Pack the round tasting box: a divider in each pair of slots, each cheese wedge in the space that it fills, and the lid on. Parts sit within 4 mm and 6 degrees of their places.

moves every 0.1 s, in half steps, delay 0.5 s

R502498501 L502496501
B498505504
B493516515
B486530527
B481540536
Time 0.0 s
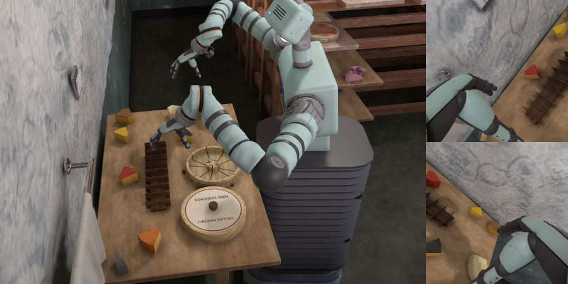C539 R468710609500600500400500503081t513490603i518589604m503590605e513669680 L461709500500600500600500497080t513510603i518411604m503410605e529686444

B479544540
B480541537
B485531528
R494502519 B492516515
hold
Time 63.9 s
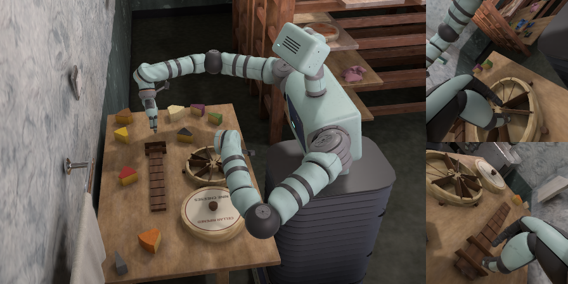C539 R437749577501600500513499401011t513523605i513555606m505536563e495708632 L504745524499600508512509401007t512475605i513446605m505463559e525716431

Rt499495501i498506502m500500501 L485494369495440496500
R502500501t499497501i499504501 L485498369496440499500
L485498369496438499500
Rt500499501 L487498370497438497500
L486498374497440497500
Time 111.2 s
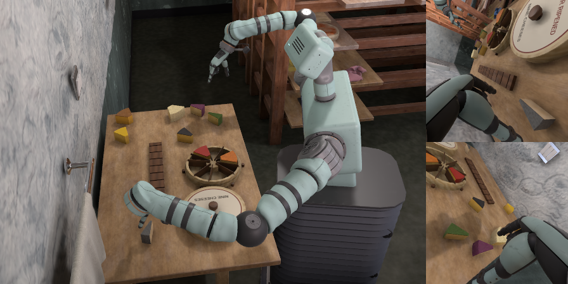C539 R498730639500600500416500446055t513493604i513585605m505536562e589680666 L441746466469595506480500402054t512506604i513415605m506464562e517715424

hold
hold
L503498499499488497500
L502496501499472497500
L503496503500450496500
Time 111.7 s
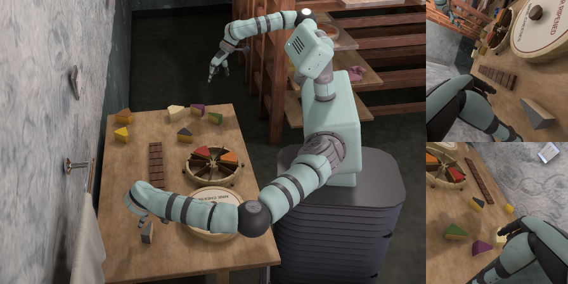C539 R498730639500600500416500446055t513493604i513585605m505536562e589680666 L441746466469595506480500402054t512506604i513415605m506464562e518704423

L501496503500432494500
L502496501503422493500
L499496502505416493500
L499496502505414493500e510464497
L499496502505414493500
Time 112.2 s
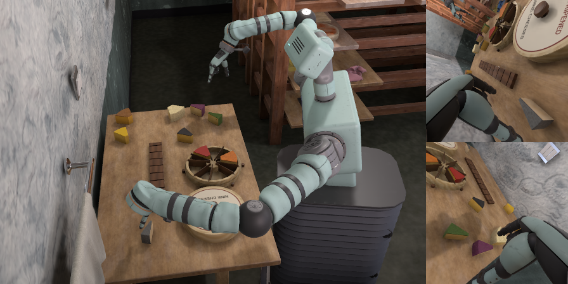C539 R498730639500600500416500446055t513493604i513585605m505536562e589680666 L441746466470595503491500400054t512506604i513415605m506464562e519703422

L499496502507414494500
L498496499508414497500
L499496497509414499500
L499496497509414499500
L498496499509414499500
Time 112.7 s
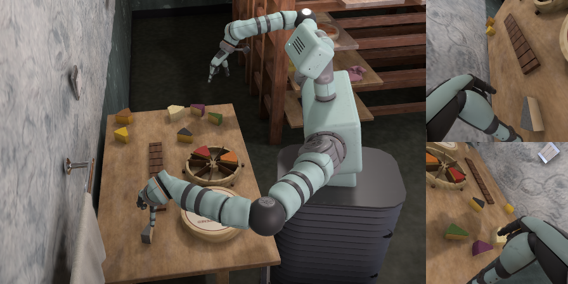C539 R499730639500600500416500446055t513493604i513585605m505536562e589680666 L441746466482597486561500421054t512506604i513415605m506464562e525695418

L498496499508412501500
L501496498507412503500
L501498496507412503500e460488547
L501498498507414505500
L503498499506414507500
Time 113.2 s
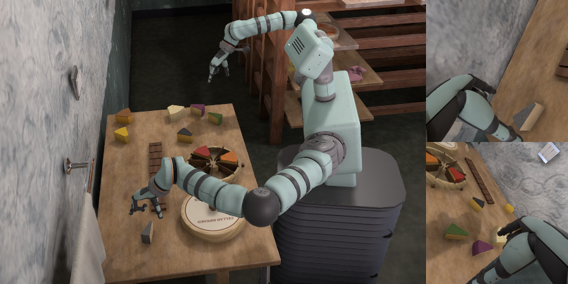C539 R498730639500600500416500446055t513493604i513585605m505536562e589680666 L441746466499599486600500490054t512506604i513415605m506464562e521692421

L503504499504416506500
L503512499504422506500
L503530499502442505500
L503546499501464503500
L503542499501482503500
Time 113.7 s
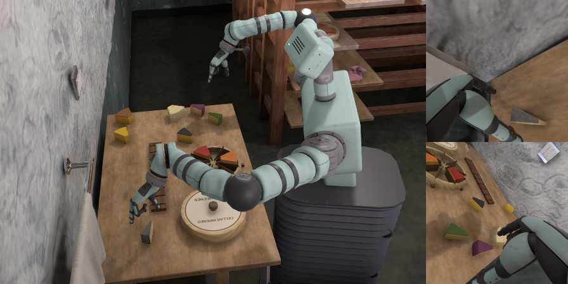C539 R498730639500600500416500446055t513493604i513585605m505536562e589680666 L440746466504600495574500567054t512506604i513415605m506464562e511690433

L503528497
L503512497500500500500
hold
hold
L502498501
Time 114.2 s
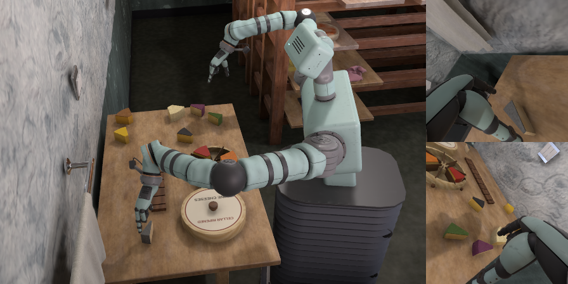C539 R498730639500600500416500446055t513493604i513585605m505536562e589680666 L440753466500600500522500598054t512506604i513415605m506464562e503690444

L503500499t500497500i500502500
L506512496500502500500t500495500i500505500
L509522493
L507520494500502500500t500496500i500505500
L501512496t500496500i500505500
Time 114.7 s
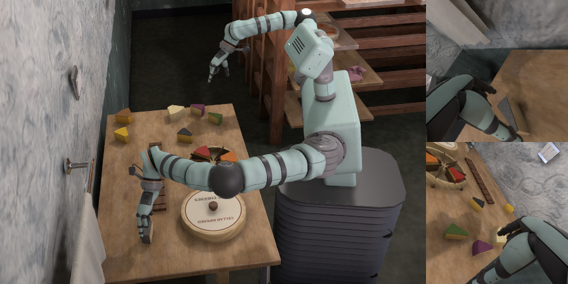C539 R499730639500600500416500446055t513493604i513585605m505536562e589680666 L440757466500600500520500598054t512506604i513415605m506464562e503693445

Lt500496500i500505500
L503498499t500496500i500505500
Lt500496500i500505500
Lt500496500i500505500
Lt500499500i500502500
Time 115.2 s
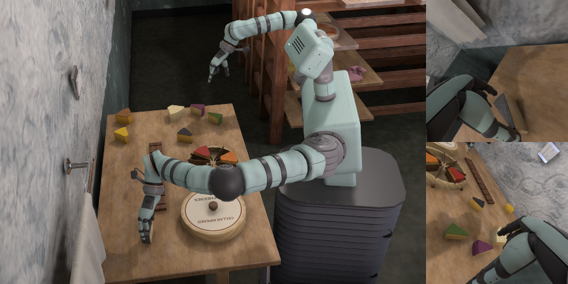C539 R498730639500600500416500446055t513493604i513585605m505536562e589680666 L441762465500600500521500598046t512501605i513420605m506464562e503694444

Lt500494500i500507500m500500499
Lt501489500i501511500m500500497
Lt501487500i501512500
Lt501486500i501514499m500500497
Lm500500497
L504496501
L506482511500506500500m500500497
L514464525500516500500
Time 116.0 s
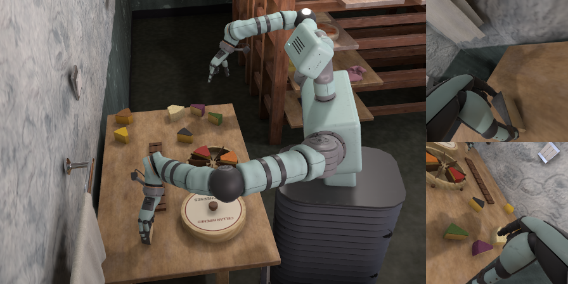C539 R498730639500600500416500446055t513493604i513585605m505536562e589680666 L441763465500600500521500598038t512496604i513427605m506464561e503695444

L527444556502534501500
L540430589502552501500i501512499m500500498
L549446610500562500500
L553470620499568497500
L555486623501572498500m500499498
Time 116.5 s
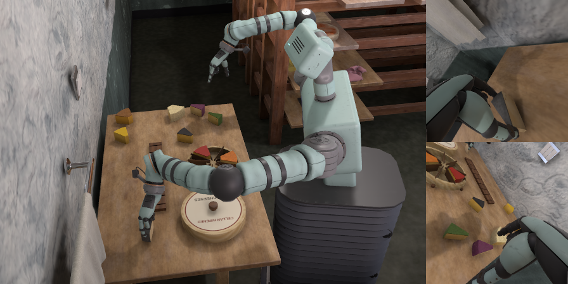C539 R498730639500600500416500446055t513493604i513585605m505536562e589680666 L442760467500600500525500597038t513496605i513428605m506463556e503694444

L554494625501572498500
L555498623501572498500
L556498624503572499500
L556498624503574499500
L555498623502572501500
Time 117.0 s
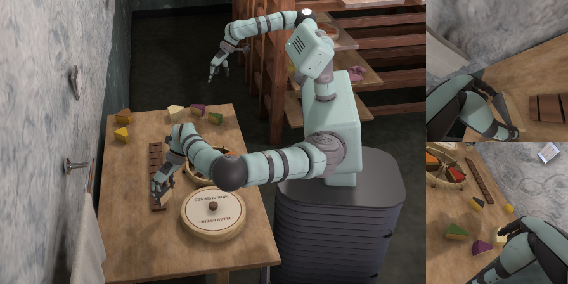C539 R499730639500600500416500446055t513493604i513585605m505536562e589680666 L454748494500600499571501570038t513496605i513428605m506463554e504687445

L553498616502568501500
L547498603503562499500
L533502573503544499500
L521502540503524499500
L510502517503512499500
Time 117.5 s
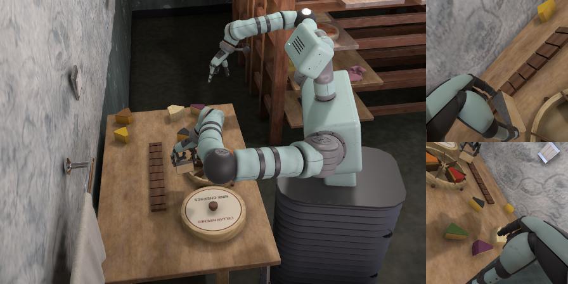C539 R499730639500600500416500446055t513493604i513585605m505536562e589680666 L469748528500600499600500509038t513496605i513428605m506462553e499690455

hold
hold
hold
hold
hold
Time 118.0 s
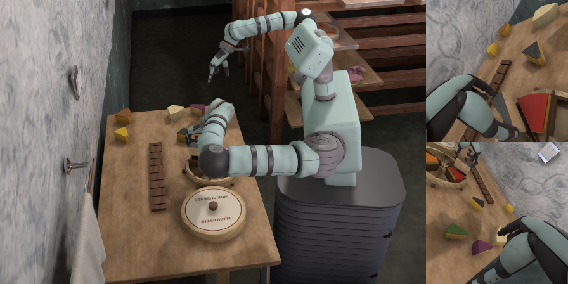C539 R498730639500600500416500446055t513493604i513585605m505536562e589680666 L478749549500600500595500468038t513496605i513428605m506462553e495696467

L501496496
hold
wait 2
L500498494500498500500
L501500492501498498500
L501504492
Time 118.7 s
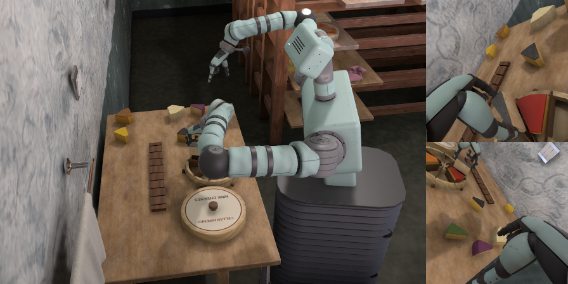C539 R498730639500600500416500446055t513493604i513585605m505536562e589680666 L478749549500600500594500467038t513496605i513428605m506462553e495697466

L502506494
L501508496
L503512499
L503514499
L503514499
L501508498
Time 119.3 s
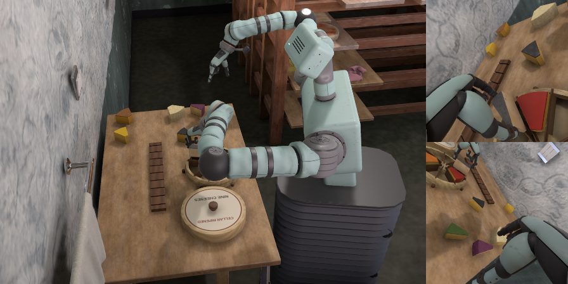C539 R498730639500600500416500446055t513493604i513585605m505536562e589680666 L478750548501600500595499468038t513496605i513428605m506462553e495697465

hold
hold
hold
L503506499
L503516499
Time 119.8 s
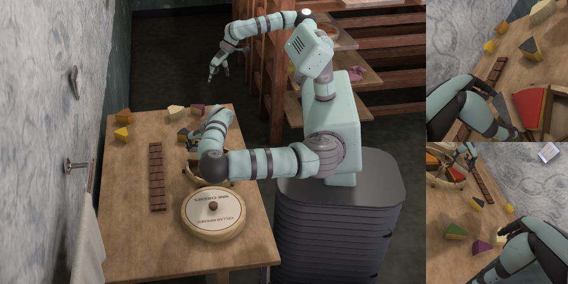C539 R498730639500600500416500446055t513493604i513585605m505536562e589680666 L478754548501600500595499468038t513496605i513428605m506462553e495700466

L503518497
L501518496
L501514498
L501508498
hold
hold
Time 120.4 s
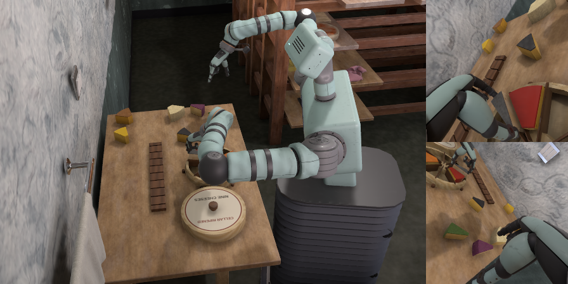C539 R498730639500600500416500446055t513493604i513585605m505536562e589680666 L478757548501600500595499468038t513496605i513428605m506462553e495702466

R489506496500514500500 L503500497t500490500i500509500
R472518493500530500500 Lt500497500i500503500
R452536490501554498500 L501500498t500501500i500499500
R433552484503574499500 Lt500502500i500499500
R423560482502584501500 L501496498t500502500i500499500
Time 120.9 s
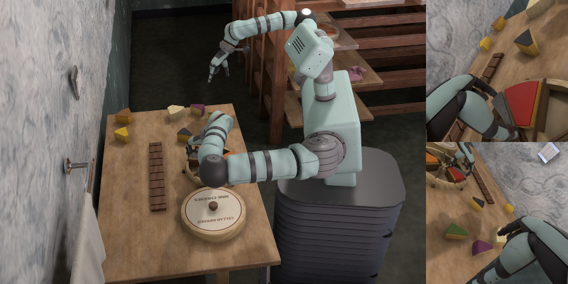C539 R498730639500600500416500446055t513493604i513585605m505536562e589680666 L477760548501600500595499468038t513496605i513428605m506462553e495704466

R425562483500584504500 L502486494t500503500i500498500
R443560486502564505500 L500460478t500506500i500493500m500500501
R465556490503540503500 L495434457t501509500i500489500m500501505
R485544494503520503500 L489418425500498500500t501506500m500500505
R499528497502506501500 L483412396m500500505
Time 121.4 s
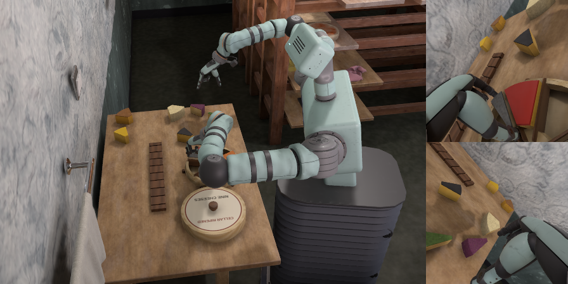C539 R486740637502600500401502490055t513493604i513585605m505536562e579688668 L477760548502600500595499468041t512498604i513426605m506462553e495705466

R503512497 L481410380m500500505
L478418375t500499500
L478442375m500500503
L477466375497498501500
L477484375
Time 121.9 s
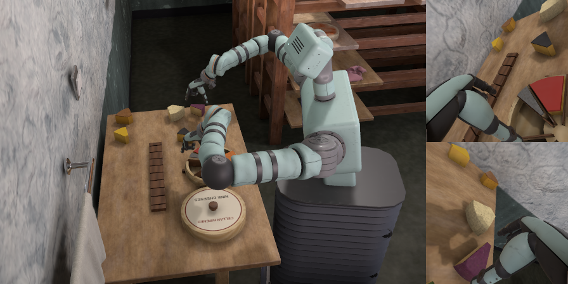C539 R474756635500600500405500532055t513493604i513585605m505536562e561703667 L475746536501600501595499468056t513507604i513415605m506463557e498696456

L478494375
L478496375500498500500
L478496377
L480498382
L481498391
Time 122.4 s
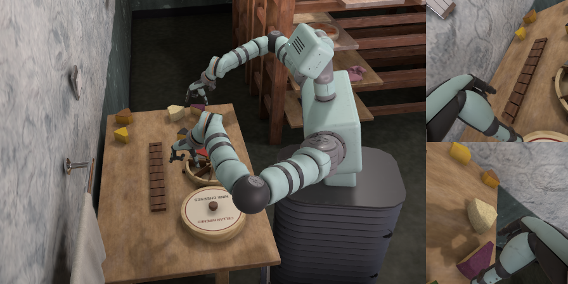C539 R474757635500600500405500532055t513493604i513585605m505536562e561704666 L468730502501600500595500469054t513506604i513415605m506463562e516688427

L486496417
L492496450
L498498478497500501500
L500498494
hold
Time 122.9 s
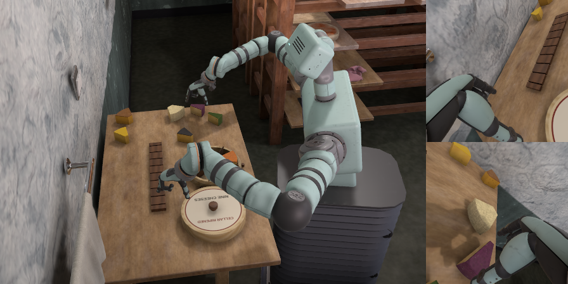C539 R475757635500600500405500532055t513493604i513585605m505536562e561704666 L462730468501600501595500470054t513506604i513415605m506463562e538686412

hold
hold
hold
L503496503
hold
hold
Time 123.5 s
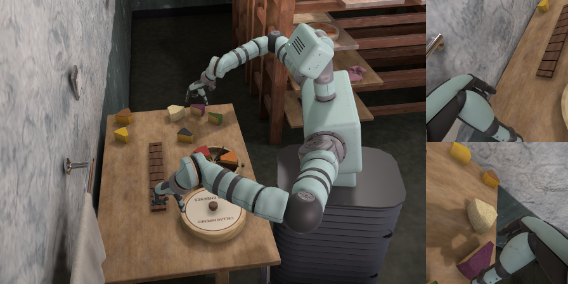C539 R474757635500600500405500532055t513493604i513585605m505536562e560704666 L460730458500600500595500470054t513506604i513415605m506463562e544685410

hold
R501512503499502502500t500506500i500495500
R500524504 L502498501
R500522504t499505500i499496500
R502514501t499505500i499496500
R503506499t500506500i500495500
hold
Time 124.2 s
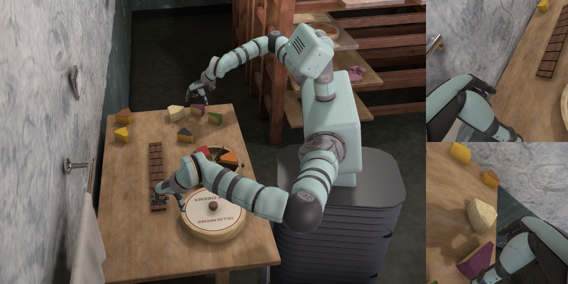C539 R474757635500600500405500532055t513493604i513585605m505536562e560704666 L460730459500600500595500470054t513506604i513415605m506463562e544685410

R502498501t500505500i500496500
Rt500505500i500496500
Rt500503500i500497500 L502496501
Rt500507500i500492500m500500498
Rt501512500i501487500m500500497
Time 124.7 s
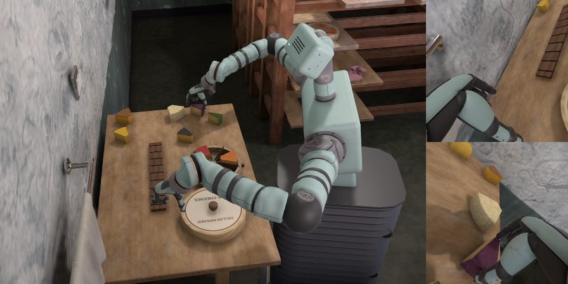C539 R474762635500600500405500533043t513502604i512577606m505536562e560707666 L460730459500600500595500470054t513506604i513415605m506463562e544685410

hold
Rt500514500i501487500m500500497
Rm500500497
R503494497
R506482490500496500500t501513499m500500497
R510464476500490500500
R520442443500476500500
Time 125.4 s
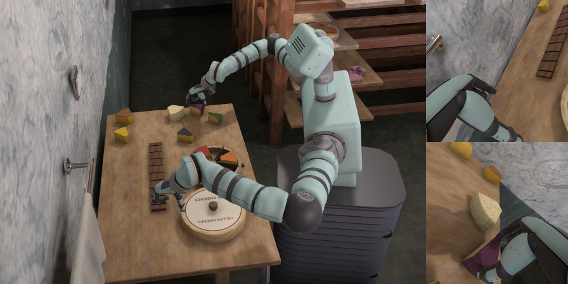C539 R474762636500600500405500533037t513505604i513573605m505536559e560707666 L460730459500600500595500470054t513506604i513415605m506463562e544685410

R531430411500462500500i501486499m500501498
R538444394500454500500
R541468385500450500500
R543486381498448499500
R544494380498448499500
